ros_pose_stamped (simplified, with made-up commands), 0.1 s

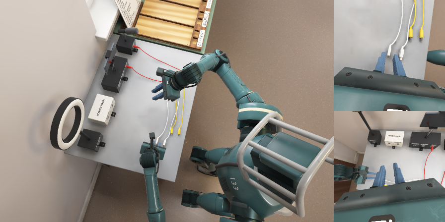R 474 -218 1110, 58 21 -78, 34 -94 0, 22. L 431 -68 841, -2 -51 -86, -100 4 0, 21. Base. Camera 381 148 1985, 3 -33 -94, -97 -24 5
right_pose: {position: {x: 0.4745, y: -0.2185, z: 1.1098}, orientation: {x: -0.931, y: -0.160, z: -0.323, w: 0.056}}
right_gripper: {position: 0.0225}
left_pose: {position: {x: 0.4312, y: -0.0681, z: 0.8408}, orientation: {x: 0.668, y: -0.695, z: 0.184, w: 0.191}}
left_gripper: {position: 0.0209}
base: {forward: 0.0000, left: 0.0000, turn_left: 0.000}

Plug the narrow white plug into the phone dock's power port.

right_pose: {position: {x: 0.4745, y: -0.2184, z: 1.1099}, orientation: {x: -0.931, y: -0.160, z: -0.323, w: 0.056}}
left_pose: {position: {x: 0.4320, y: -0.0686, z: 0.8258}, orientation: {x: 0.671, y: -0.693, z: 0.185, w: 0.190}}
base: {forward: 0.0000, left: -0.0003, turn_left: 0.000}
